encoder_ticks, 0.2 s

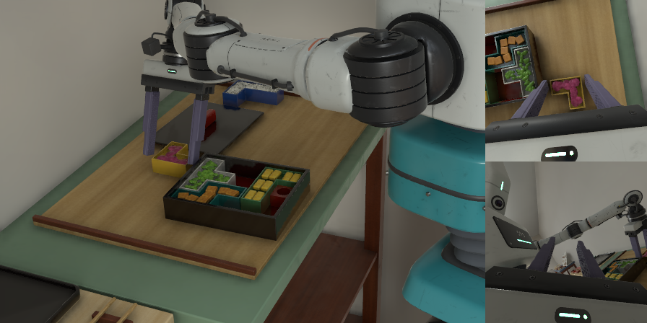R joints -28 6 21 132 -53 82 -32, 263 -117 257, 22 89 39, 77 9 -63, 51. L joints 82 -1 -91 37 -106 100 144, 579 139 50, -10 34 -93, 96 29 0, 85. Torso joints 405. Base. Camera -433 970 748, 62 -62 -49, -73 -68 -5
1726,2115,2293,3551,1450,2982,1682,51,2985,2039,1011,2464,841,3188,3688,85,405,0,0,2048

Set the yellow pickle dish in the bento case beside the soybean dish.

1726,2115,2292,3551,1450,2982,1682,51,2985,2038,1011,2464,841,3188,3688,45,405,0,0,2048
